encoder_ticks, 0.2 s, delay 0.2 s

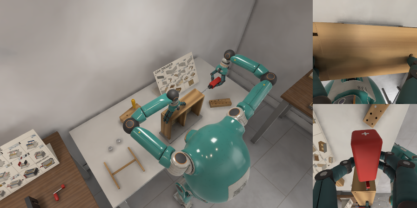R joints 78 111 -57 98 -53 89 7, 386 -441 273, -1 31 -95, -100 -7 -1, 35, tips 0 -24 144, 12 28 147, -12 28 147. L joints 107 43 -60 115 -79 91 11, 360 -19 264, 2 -18 -98, 6 -98 18, 126, tips 0 92 134, 12 -91 135, -12 -91 135. Torso joints 450. Base. Camera -185 539 1403, 48 -35 -80, -61 -79 -2
2935,3308,1397,3166,1440,3064,2128,35,0,-24,144,12,28,147,-12,28,147,3270,2535,1367,3357,1150,3078,2176,126,0,92,134,12,-91,135,-12,-91,135,450,0,0,2048

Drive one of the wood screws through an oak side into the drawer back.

2939,3300,1402,3178,1448,3064,2148,19,0,16,121,12,-10,130,-12,-11,130,3272,2524,1362,3349,1146,3073,2175,126,0,88,137,12,-73,145,-12,-75,144,450,0,0,2048
